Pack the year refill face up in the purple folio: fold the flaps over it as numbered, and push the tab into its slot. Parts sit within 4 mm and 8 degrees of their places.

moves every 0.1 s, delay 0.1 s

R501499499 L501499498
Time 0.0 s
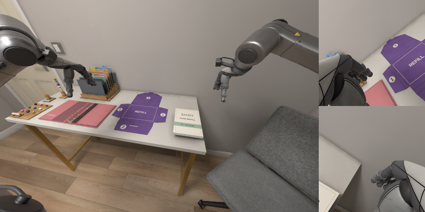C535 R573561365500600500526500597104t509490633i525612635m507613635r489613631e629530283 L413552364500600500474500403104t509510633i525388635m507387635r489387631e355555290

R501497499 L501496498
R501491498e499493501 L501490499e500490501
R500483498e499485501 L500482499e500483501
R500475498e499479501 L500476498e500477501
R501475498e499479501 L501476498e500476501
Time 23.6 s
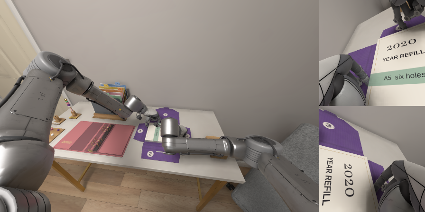C535 R527634352501600500569499572038t513514632i516588634m507548567r489546560e592589304 L490634385500600500408500460041t512489633i515413634m507451568r489453560e411527340

R501499499t500499501i500501501e504490503 L502499499t500500501i500499501
R502498498i500501502e505489503 L501498500t500500501i500498502
R503497498t500499501i500502501e505487503 L501498501i500497501
R503495497t499498501i500503501e505487503 L500495502500500500500t500501500i500495501
R503488497500498501500t500497501i500504500m500500501r500500501e507480504 L500488502500498500500i500495500
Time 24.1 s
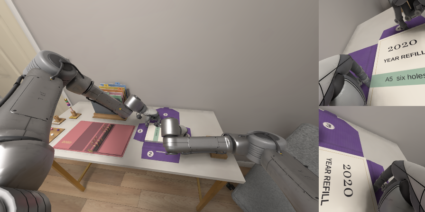C535 R527633352501600500569500573040t512512633i516589636m507548567r489546560e593584305 L490633385500600500408500461044t512492634i515413636m507451568r489453560e411526340

R502481497500495501500t499496501i500505500m500499506r500498505e508470506 L499481501500495500500t500501500i500498500
R501480498500490500500t499496500i500504499m500498508r500497507e511465505 L499480499500489500500t500502500i501498500m500501504r500502504
R501483498500485500500t499496500i500504500m500498508r500497507e513462503 L500484498500484500500t500502500i501496500m500501506r500503507
R501487499500482500500m500500506r500499506e515465500 L501487499500482500500t500502500m500500506r500503507
R501488499499482500500m500501504e515474497 L501488499500482501500t500502500i501496499m500500507r500501506
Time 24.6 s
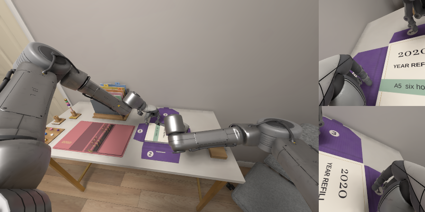C535 R528627351501600500560500580048t511507634i516595635m507547574r489544566e598569307 L490627386501600500413501450047t511493634i515408636m507452570r489454562e410520337

R501488499499482501500t500499500m500501503e516483494 L501488499501481501500m500500506r500501504
R501488499500483501500r500500501 L501489499501482500500m500501505r500500503e497500499
R501493499500490500500r500500501 L501493498500489500500i500499500r500500502e497504500
Le502503502
hold
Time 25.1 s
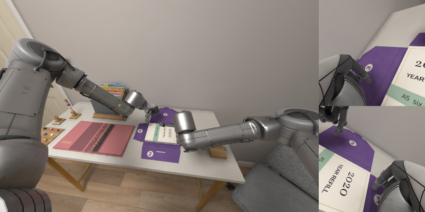C535 R528621351501600500532500595051t511505634i516597636m507547580r489543571e605559305 L490621386501600500435500424051t511495634i517403635m506453580r489456571e407518336

hold
hold
hold
R501499498
R502499499 L501498498
hold
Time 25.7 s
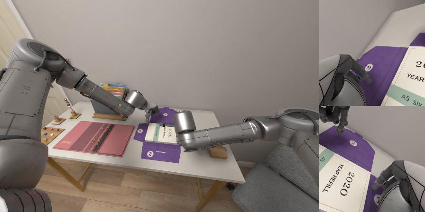C535 R528621351501600499532500595051t511505634i516597636m507547580r489543571e606559305 L490621386500600500435500424051t511495634i517402635m506453580r489456571e408518336

hold
hold
Le500506502
L501499499e490516501
Le485525501
Le483528500
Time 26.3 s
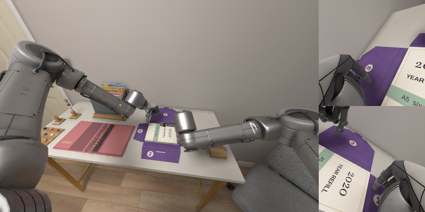C535 R528621351501600499532500595051t511505634i516597636m507547580r489543571e606559305 L490620386500600500435500424051t511495634i517402635m506453580r489456571e406521336

Le485530500
Le484533499
Le486535499
Le489537499
Le490538498
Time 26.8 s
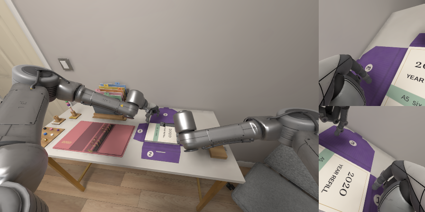C535 R528621351501600499532500595051t511505634i516597636m507547580r489543571e606559305 L490621386500600500435500424051t511495634i517402635m506453580r489456571e396537335

Re500501500 Le492538497
Re500500500 Le494539497
Le497542497
Le499536497
hold
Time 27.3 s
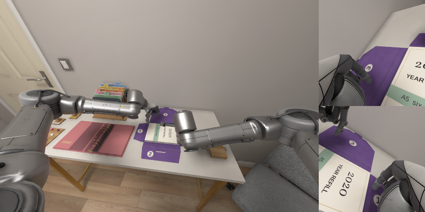C535 R528621351501600499532500595051t511505634i516597636m507547580r489543571e606559305 L490621386500600500435500424051t511495634i517402635m506453580r489456571e391557333

hold
hold
R501499501501498501500i500502500 L501499500i500501500
R503500515502492501500t500504499i500498500 L500499508501502499500t501497499i500505498
R505501530502486501500t501507495i500495497 L499500517502504498500t502493496i500508495
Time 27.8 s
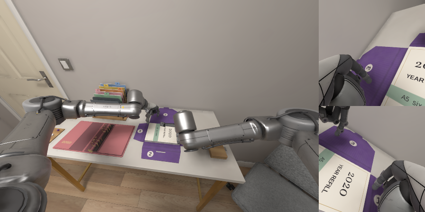C535 R528621351501600500532500595051t511505634i516597636m507547580r489543571e606559304 L490621386500600500435500424051t511495634i517402635m506453580r489456571e391561332

R507501537502484501500t502509492i500491493 L499501522502505498500t502491493i499510492
R507500538503483501500t502510490i500490491e510497494 L499501523502505498500t503490490i500509490
R507500537504482501500t502510493i500490491e507496496 L499500522502505498500t502491492i500509493
R507500537504482501500t501503496i500496495 L499499521503505498500t501497496i501504497
R507500537504483502500i500496497 L500499520503505498500t500499498i500503499
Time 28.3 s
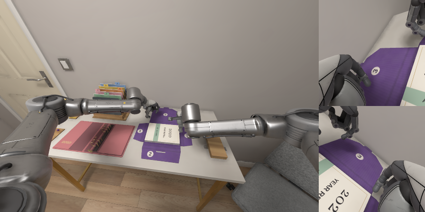C535 R531622368499600503506497600033t514517625i516586628m507547580r489543571e610557302 L490621396504600502429504430032t514483625i516416625m506453580r489456571e393561334

R507500537504483502500t500499499i501497499 L500500521502505499500
R507500537504482501500t500501500 L499501521502505499500t500499500
R507500537503482501500t500503500e491494506 L499500521502505498500t500497500i500501500
R506500537503483502500t500501501i500499500e487491508 L499499521502505498500t500499501i500502500
R506500537504483502500t500504500i500495499m500500499r500500499 L499500521502504498500t500495500i501506499m500500499r500500498
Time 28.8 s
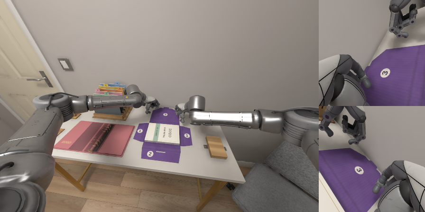C535 R534623390496600507470492595027t515520622i517580623m507547580r489543571e609556303 L489622409508600505422509438027t515480622i517421623m506453580r489456571e398561336

R507500537504482501500t500501500i499500500m500500501r500500501 L499501520502504498500t500499500i500500501m500500501r500500501
R508500538504483501500i500498499m500499500r500501500 L499501521503505498500t500498499i500501500m500500501r500500501
R507499538504484501500t500501500i500503501m500500501r500500501 L499501521503505498500t500501500i499497501m500500501
R505500536504485501500t500501500e462530514 L500503519502504499500
R503511523503489501500 L500511513501503499500i500498500
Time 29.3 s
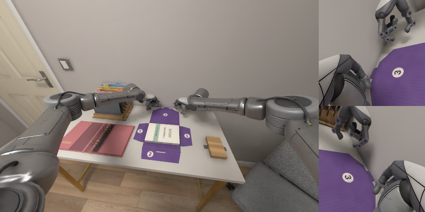C535 R538624411491599510443486581024t515522622i517577623m507547580r489544571e596551310 L489624421512599508417514446023t515478622i517423623m506453580r489456572e404562339

R503525509501494500500 L500521506
R502519502 L501519501
R500507498 L500507499501500500500
R500499497501500500500
hold
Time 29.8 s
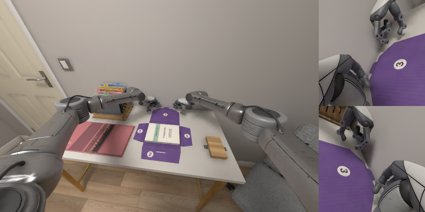C536 R539631418489599511434484574024t515523622i517580624m507547581r489543572e586564312 L489631425514599508416516448025t515478622i517421623m506453580r489456572e409567340

hold
R501507499 L502508499
R500514499500501499500 L503515498
R500514498 L502515498500500501500
R500509497 L501510499
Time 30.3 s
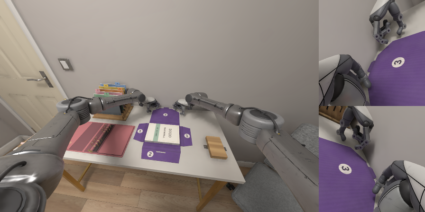C536 R539634419489599511434484574024t515523622i517580624m507547581r489543572e584566313 L490634426514599508416516449025t515478622i517421623m506453580r489456572e410569340

R498504497 L504504498
R495502498t500499500 L506503497
R493502499 L508503498e508501502
R493501499 L508502498t500499501e508500503
R495501498t500500501
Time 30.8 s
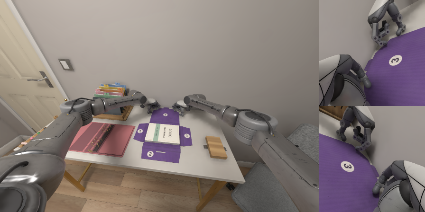C535 R538637419490599512435485574025t515522621i517580624m507547581r489543572e582568314 L491636426513599509416515448026t515479622i517421623m506453580r489456572e412570341

L504503497
Rt501503501 Lt501496501
Lt501495501
R497501497501500501500t501504501 L503502497
R498496497504501500500t501505501 L503498497503499499500t501494501
R498491496508501499500 L503492496508499498500
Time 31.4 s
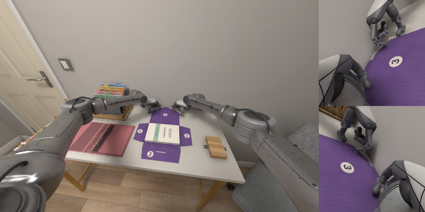C535 R537636419490599512434485574028t515519622i517580624m507547581r489543572e581568314 L492636426512599508415515449027t515480622i517421623m506453580r489456572e412569342

R498484495512500499500t501506500e522483497 L503486494512500498500t501493500
R498480493514500499500e524480494 L502481492514500497500
R497481490514500500500t501507499e526497490 L502481490514500497500t502493498
R495484488513499500500t502507498e525524487 L503483490513500497500t501493498
R495485488513499500500t502508498 L503484490513500497500
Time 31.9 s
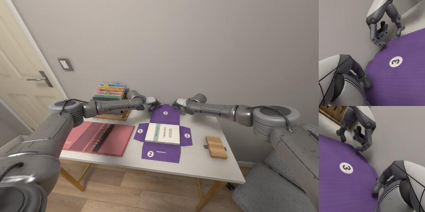C535 R537629418494595531434473570028t514519624i517580624m507547581r489543572e595561310 L492629424515595528416527453026t515479623i517421623m506453580r489456572e403570337

R495483487516499500500 L503481489516500497500
R495480485519500499500t502509498 L502479486518500497500t502491498
R496479484520500499500t502510498 L502478484519501497500
R496480483520500499500t502510497 L502479482520501496500t502490497
R496482482519500499500t502510497 L501481481520500496500t502489497
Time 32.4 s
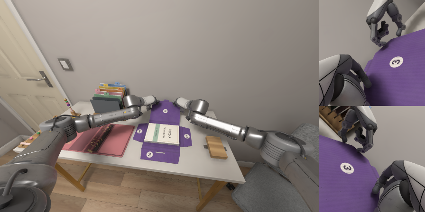C535 R536619413498582557431457559027t515520623i517580624m507547581r489543572e606584298 L491620420519582553417543463028t514481623i517421623m506453580r489456572e394586327

R495484481519500499500t502511497 L501483480519500496500
R495485480520500499500 L501484479519500497500t502488497
R495487481519500499500 L501486480518500497500
R497492487512500500500t502511498 L502491487512500497500
R497496495 Lt503487497
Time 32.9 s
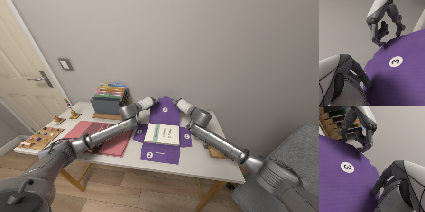C535 R535611405501558581429443541026t515521622i517580624m507547581r489543572e604608285 L489611412523559578420556481027t515480622i517421623m506453580r489456572e392609312

hold
hold
R497498498t502511498
R497499501498500501500 L504498500497500500500t503486497
R499504509490500502500 L505503508490500501500
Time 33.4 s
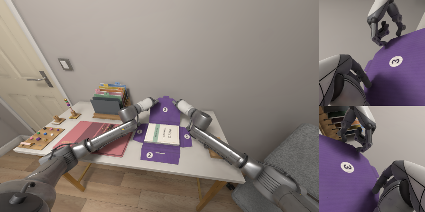C535 R535610404501555583429442539026t515521622i517580624m507547581r489543572e603611283 L489610411523556580421558483026t515480622i517421623m506453580r489456572e393612310

R500509515484500503500 L505508515484500501500
R501512517481500504500 L505511517481500501500
R501514516481500504500 L505512515481500502500
R501514515481500503500t502511498 L504513513481500502500
R500515513481500503500t502511498 L504514512481500502500
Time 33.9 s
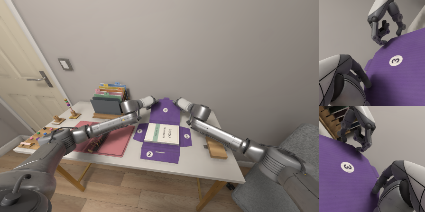C535 R537617411498575566431451554025t515522622i517580624m507547581r489543572e606593293 L490617418520575562419548468025t515478622i517421623m506453580r489456572e392594322

R501516512480500503500 L503515512480500502500t502488497
R503516510481500503500 L501514510482500502500
R506512506485500502500t502509498 L496511508485500502500
R512508501489501501500e482452517 L490507504489500502500t502491498
R519502494493500501500t501504499 L482502499493500501500t501495499
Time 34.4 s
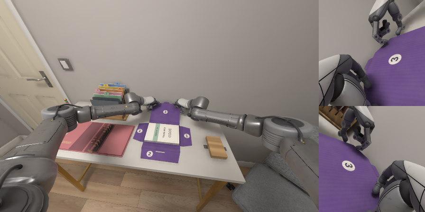C536 R539627416493592538433468566020t516528621i517580624m507547581r489543572e601566306 L489627424517592535416532456018t516472621i517421623m506453580r489456572e398571334

R523498486495498500500t499496501 L477499491495502501500t499505501
R519497474495495500500t499491502 L479497480495506502500t498510502
R512496464494492499500 L481496470494509502500t498510502
R508497453492489499500t499495501 L482495460492511503500e483480490
R505496445491486500500 L483494453491513503500e479486486
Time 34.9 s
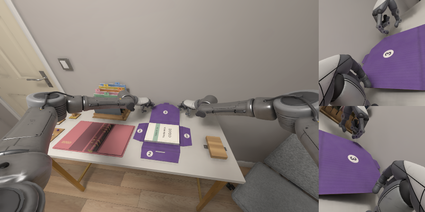C536 R548628408491596528429474565023t515525622i517580624m507547581r489543572e604547306 L478628417517596524413526459022t516475621i517421623m506453580r489456572e393557333

R506493444491485499500 L482493449491514503500e477493483
R506496446490485499500t500499500 L481497450491514503500e480499484
R504504458492488500500 L486505462493512502500e488504490
R501514473494492500500 L493514475494508501500
R500513487 L497512487496504501500
